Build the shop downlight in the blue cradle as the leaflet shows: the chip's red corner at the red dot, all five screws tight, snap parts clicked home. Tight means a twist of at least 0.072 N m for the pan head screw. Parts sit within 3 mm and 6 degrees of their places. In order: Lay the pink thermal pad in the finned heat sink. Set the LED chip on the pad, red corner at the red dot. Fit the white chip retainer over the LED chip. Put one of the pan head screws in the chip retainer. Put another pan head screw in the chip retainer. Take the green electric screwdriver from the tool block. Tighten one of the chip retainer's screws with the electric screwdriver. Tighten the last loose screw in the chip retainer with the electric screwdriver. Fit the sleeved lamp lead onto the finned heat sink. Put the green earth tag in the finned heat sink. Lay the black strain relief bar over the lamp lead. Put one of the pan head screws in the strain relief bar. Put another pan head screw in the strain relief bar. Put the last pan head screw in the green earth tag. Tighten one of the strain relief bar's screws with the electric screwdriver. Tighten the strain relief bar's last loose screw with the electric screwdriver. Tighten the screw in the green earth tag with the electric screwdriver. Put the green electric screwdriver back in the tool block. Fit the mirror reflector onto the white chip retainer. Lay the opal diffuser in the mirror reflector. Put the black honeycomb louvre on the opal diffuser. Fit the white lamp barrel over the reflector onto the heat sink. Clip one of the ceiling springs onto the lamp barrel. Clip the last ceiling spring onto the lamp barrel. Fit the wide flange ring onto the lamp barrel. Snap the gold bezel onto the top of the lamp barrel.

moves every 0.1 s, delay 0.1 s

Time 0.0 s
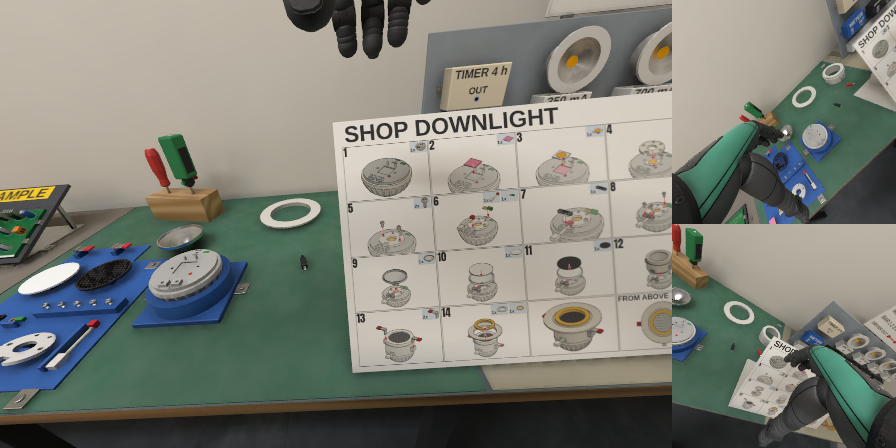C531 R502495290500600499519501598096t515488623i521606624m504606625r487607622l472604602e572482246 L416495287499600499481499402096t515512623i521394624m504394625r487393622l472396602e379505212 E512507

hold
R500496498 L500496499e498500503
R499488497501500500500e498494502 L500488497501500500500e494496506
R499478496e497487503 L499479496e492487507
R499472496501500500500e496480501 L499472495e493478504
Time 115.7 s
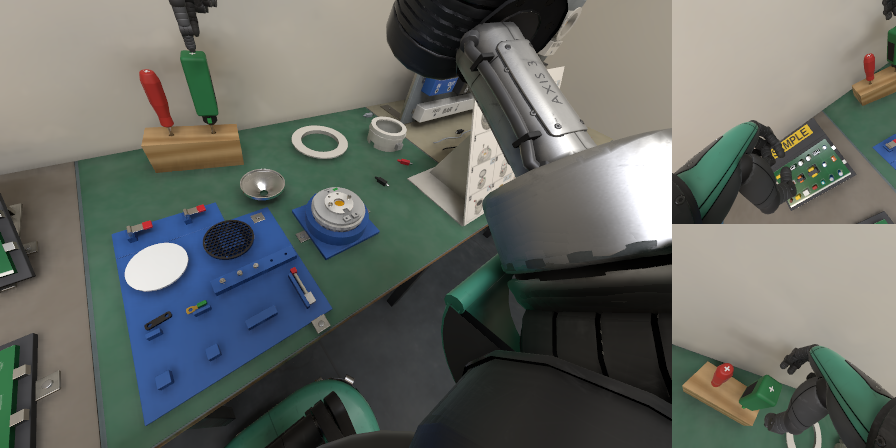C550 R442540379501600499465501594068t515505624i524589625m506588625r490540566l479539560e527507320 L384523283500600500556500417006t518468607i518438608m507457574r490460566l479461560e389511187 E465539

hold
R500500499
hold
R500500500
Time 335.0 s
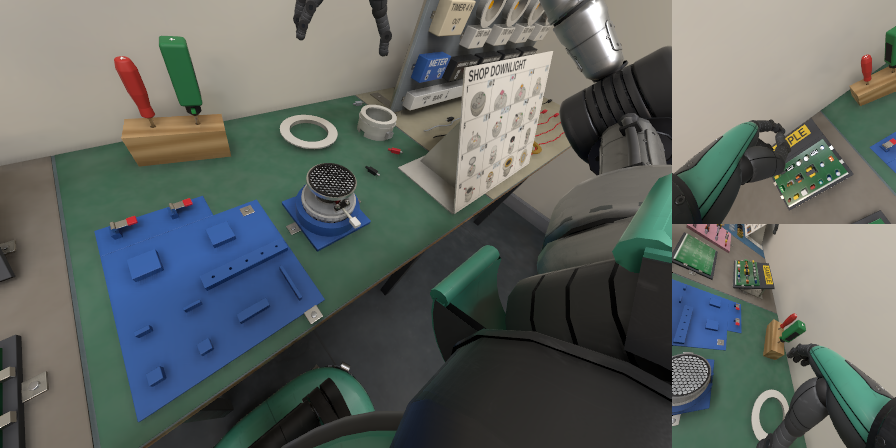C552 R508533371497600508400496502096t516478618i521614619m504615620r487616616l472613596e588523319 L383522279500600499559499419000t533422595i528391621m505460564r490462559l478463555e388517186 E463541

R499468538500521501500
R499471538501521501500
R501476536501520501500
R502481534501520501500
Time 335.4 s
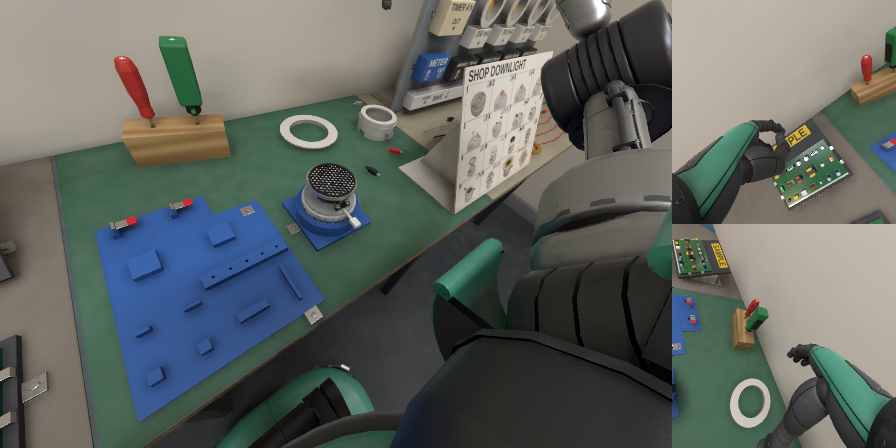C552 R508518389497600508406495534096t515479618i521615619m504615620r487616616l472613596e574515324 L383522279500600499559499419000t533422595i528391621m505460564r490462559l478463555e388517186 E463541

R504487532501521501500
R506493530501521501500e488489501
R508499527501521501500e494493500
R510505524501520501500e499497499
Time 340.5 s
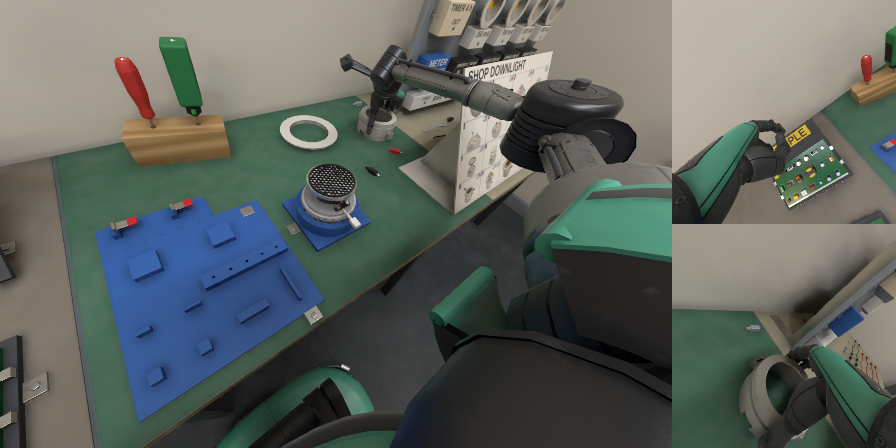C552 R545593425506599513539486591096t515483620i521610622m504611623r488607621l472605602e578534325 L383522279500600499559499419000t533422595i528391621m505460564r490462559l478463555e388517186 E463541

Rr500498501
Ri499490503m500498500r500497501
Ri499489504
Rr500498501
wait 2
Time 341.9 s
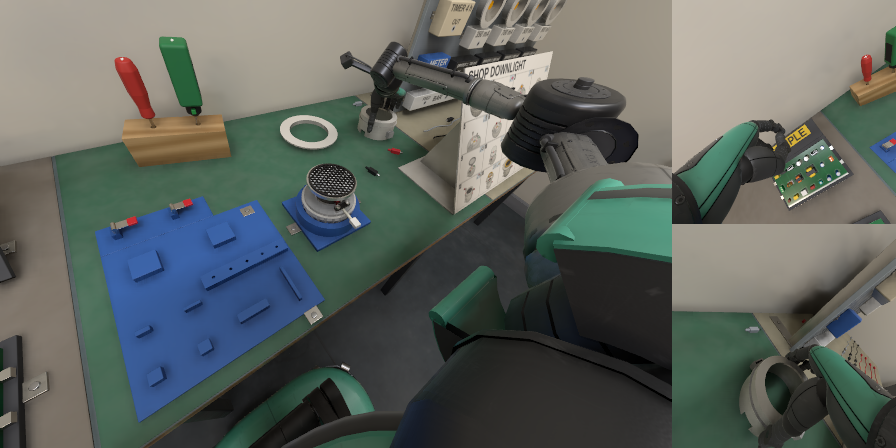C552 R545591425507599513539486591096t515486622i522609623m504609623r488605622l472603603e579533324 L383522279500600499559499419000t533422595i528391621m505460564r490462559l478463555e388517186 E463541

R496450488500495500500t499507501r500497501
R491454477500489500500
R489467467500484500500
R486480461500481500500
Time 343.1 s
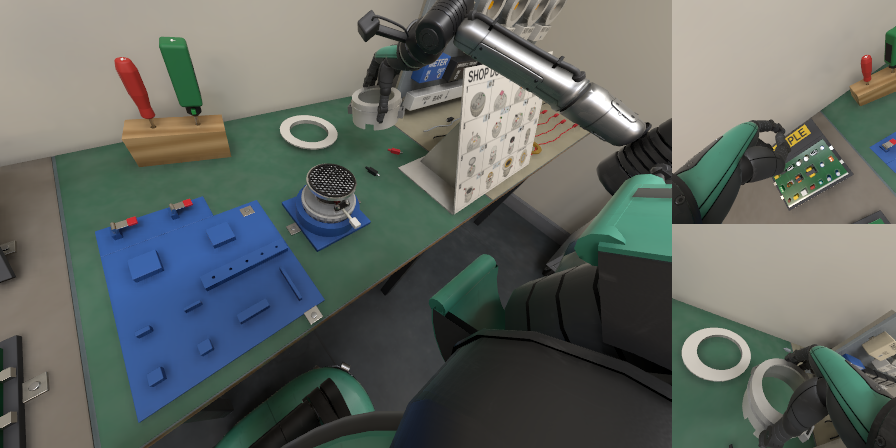C552 R531564388497599514479486597096t515487622i521607624m504609624r488605622l472603603e605531305 L383522279500600499559499419000t533422595i528391621m505460564r490462559l478463555e388517186 E463541

R484495459499479501500e513507484
R484496459499479501500e512507485
R484497458499479501500e511505485
R484498458499479500500e509504487
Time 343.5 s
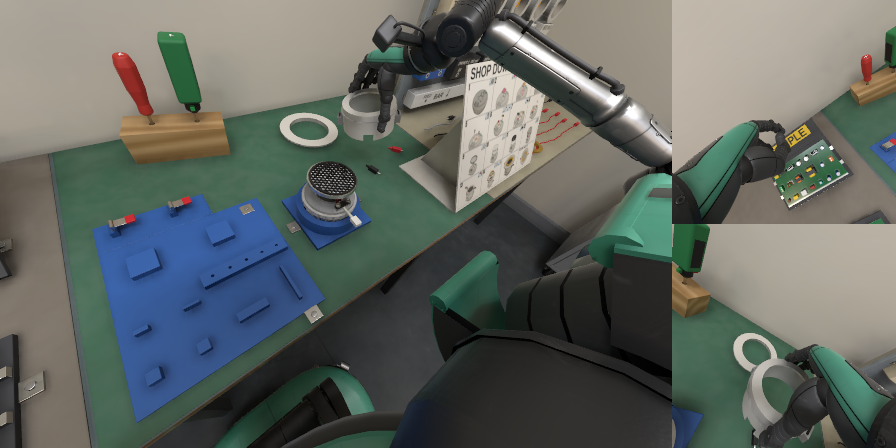C552 R525561371493599513453485587096t515486622i521607624m504609624r488605622l472603603e610533298 L383521279500600499559499419000t533422595i528391621m505460564r490462559l478463555e388516186 E463541

R484499458499479500500e507504488
R484499458500479500500e506505489
R484500458499480500500i499496501r501497501e506505490
R484500459499480501500e504505492
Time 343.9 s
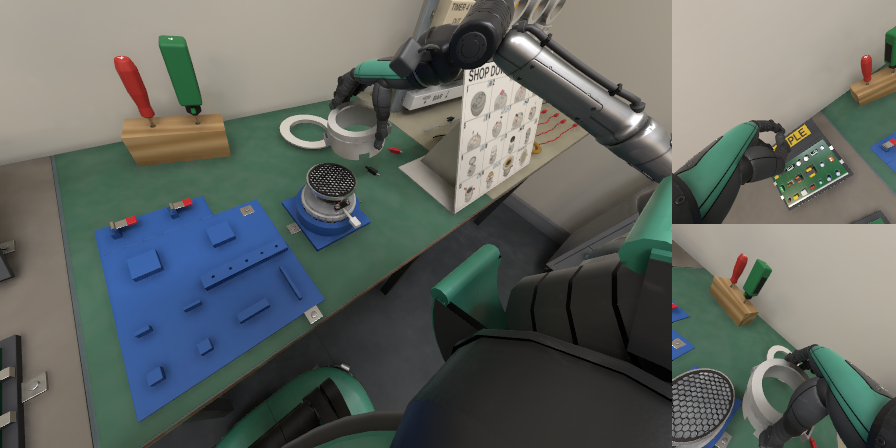C552 R518561353489599510428485567096t515486622i521607624m504609624r488605622l472603603e613536292 L383522279500600499559499419000t533422595i528391621m505460564r490462559l478463555e388517186 E463541

R484500460499480501500
R485500462499480500500
R488505470499485500500
R492510480499490500500
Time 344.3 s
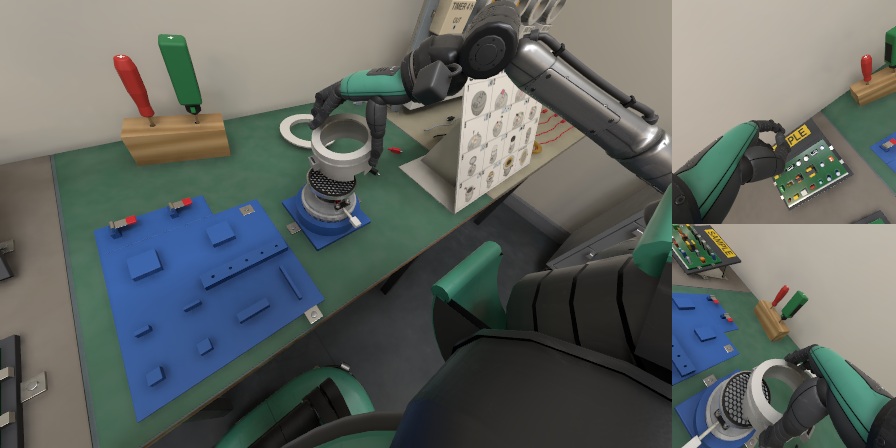C552 R512561337487599507412486546096t515487622i521604625m504610624r488605622l472603603e614536290 L383522279500600499559499419000t533422595i528391621m505460564r490462559l478463555e388517186 E463541

R497509490i499502499m500496500
R499507495499497500500
Rt500506502i500498501m501492502r502494501l501498501
hold
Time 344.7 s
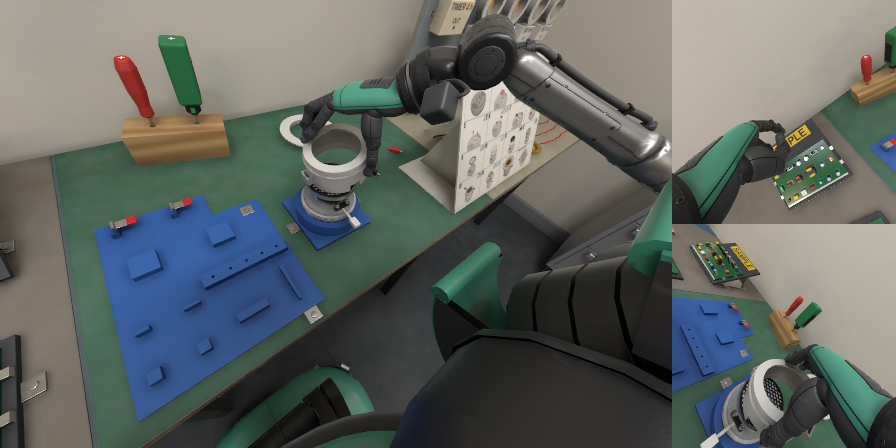C552 R510562334485599506410484540096t514488622i520605624m504610623r487607622l472603603e615537289 L383522279500600499559499419000t533422595i528391621m505460564r490462559l478463555e388517186 E463541

hold
hold
hold
R500503499499500499500
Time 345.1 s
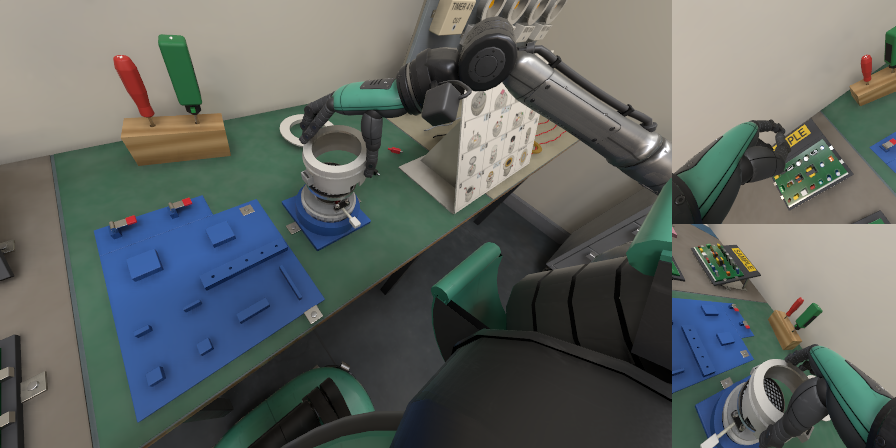C552 R510562334485599506410484540096t514486622i520606624m504609624r487606622l472601604e615537289 L383522279500600499559499419000t533422595i528391621m505460564r490462559l478463555e388517186 E463541

R500501499498500501500t501512503i501489502m500492501r500501500l500498501
R501500499496500505500t501512503i501488501m499495500r499502499l500494503
R502501499494499508500t501502500i501501500m499499500l499503498
R502502500495499506500t500501499i500501499m500495500r500497499l500502499
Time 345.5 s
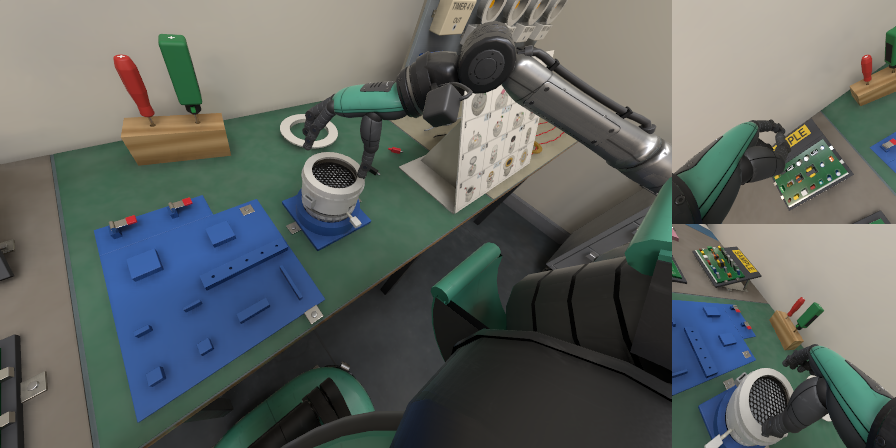C552 R510563333483598503410483540084t515499625i521594626m504600625r488604622l472599605e615537288 L383522279500600499559499419000t533422595i528391621m505460564r490462559l478463555e388517186 E463541

R501501500i500499499m500495500r500496499l500499501
Rt500502499i500498499r500496500l500501499
Rt500504500i500497500m500495500r500495500l501500500
Rt500505500i500496500m500495500r500494500l500498501
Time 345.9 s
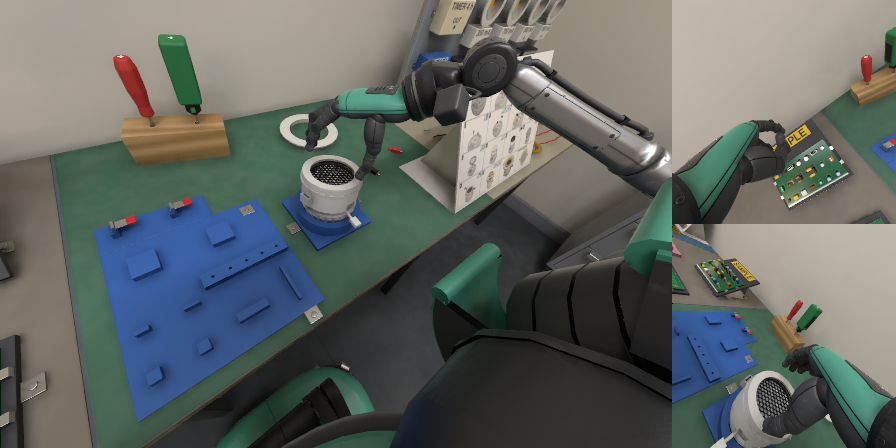C552 R510564333477597498411480540080t515500624i521594626m504595625r488599621l472598605e616538286 L383522279500600499559499419000t533422595i528391621m505460564r490462559l478463555e388517186 E463541

Rt500506500m500495500l500495502
Rt500505500i500496500m500495500r500495500l500496502
R500500500t500505500i500496500m500495500r500495500l500497501
Rt500505500i500496500m500495500r500495500l500496502
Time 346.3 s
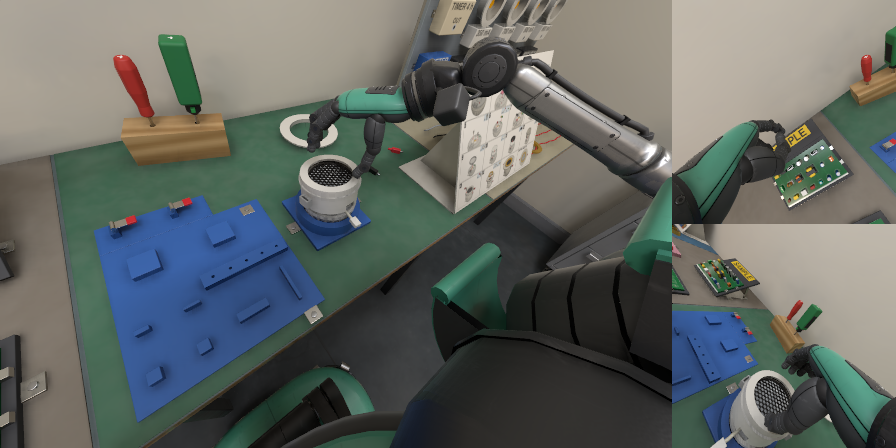C552 R510564333477597498411480540068t515507624i521590626m504589625r488593621l473595607e616538286 L383522279500600499559499419000t533422595i528391621m505460564r490462559l478463555e388517186 E463541

Rt500504500i500496500m500495500r500495500l500498501
Rt500504500i500496500m500495500r500495500l500494502
Rt500504500i500496500m500495500r500495500l500493501
Ri500496500m500495500r500495500
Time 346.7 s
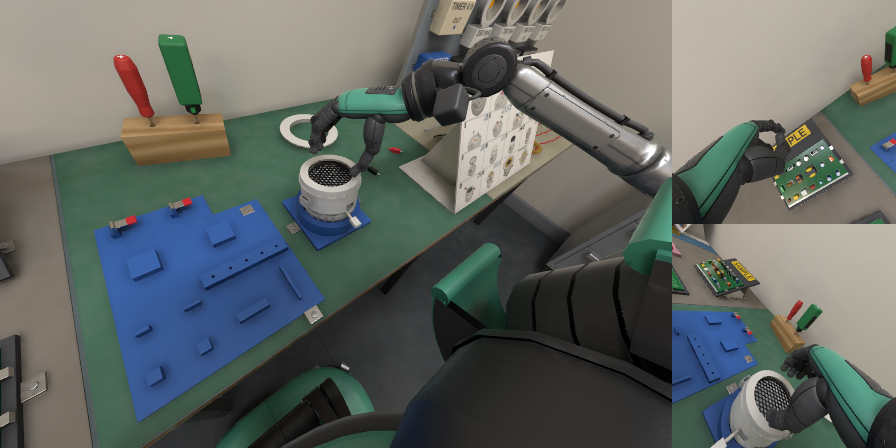C552 R510564333477597498411480540057t515512624i521585626m504583625r488586621l473591609e616538286 L383522279500600499559499419000t533422595i528391621m505460564r490462559l478463555e388517186 E463541

Rt500503500i500495500m500495500r500495500l500496500
Rt500503500i500495500m500495500r500495500l500496500
Rt500503500i500495500m500495500r500495500l500495500
Rt500503500i500495500m500495500r500495500l500496500
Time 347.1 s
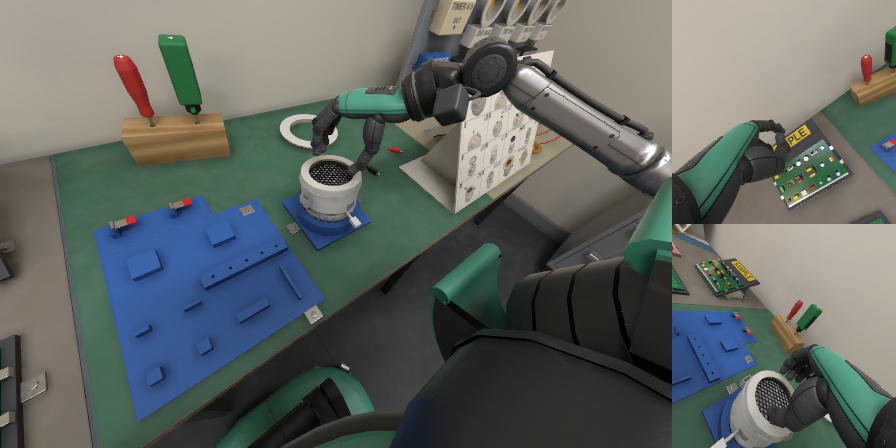C552 R510564333477597498411480540047t515515624i521579626m504576625r488580621l473583609e616538286 L383522279500600499559499419000t533422595i528391621m505460564r490462559l478463555e388517186 E463541

Rt500504500i500494500m500495500r500495500l500496500
Rt500504500i500494500m500495500r500495500l500496500
Rt500504500i500494500m500495500r500495500l500496500
Rt500504500i500494500m500495500r500495500l500496500
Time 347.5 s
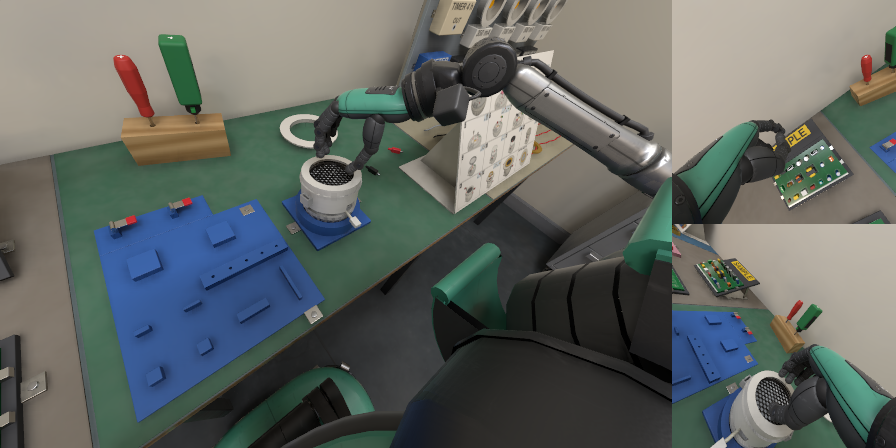C552 R510564333477597498411480540035t515520624i521571626m504569625r488573621l473577609e616538286 L383522279500600499559499419000t533422595i528391621m505460564r490462559l478463555e388517186 E463541

Rt500504500i500494500m500495500r500495500l500496500
Rt500504500i500494500m500495500r500495500l500496500
Rt500504500i500494500m500495500r500495500l500495500
Rt500504500i500494500m500495500r500495500l500495500
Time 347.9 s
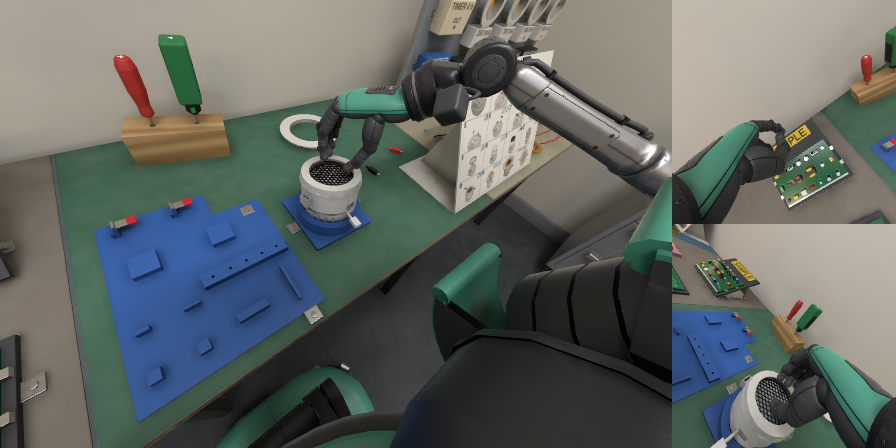C552 R510564333477597498411480540025t515524624i521565626m504564625r488568621l472572609e616538286 L383522279500600499559499419000t533422595i528391621m505460564r490462559l478463555e388517186 E463541

Rt500505500i500494500m500495500r500495500l500495500
Rt500505500i500494500m500495500r500495500l500495500
Rt500505500i500493500m500495500r500495500l500495500
Rt500505500i500493500m500494500r500495500l500494500
